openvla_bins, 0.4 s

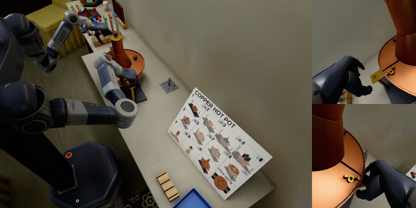R -144 -114 1136, 2 61 79, 91 -33 24, 37, tips 15 11 125, 15 82 125, 6 44 74, -10 40 66, -21 39 59. L -306 -403 1268, 22 53 82, -89 45 -6, 36, tips 15 -11 125, 15 -82 126, 7 -43 74, -10 -40 66, -22 -39 59. Base. Camera 1741, -1 -62 -79

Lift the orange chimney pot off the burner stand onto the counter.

128 128 128 128 128 128 96 128 128 128 128 128 128 128 128 128 128 128 128 128 128 128 148 151 138 114 103 148 97 128 128 128 128 128 128 128 128 128 128 128 128 128 128 128 128 128 128
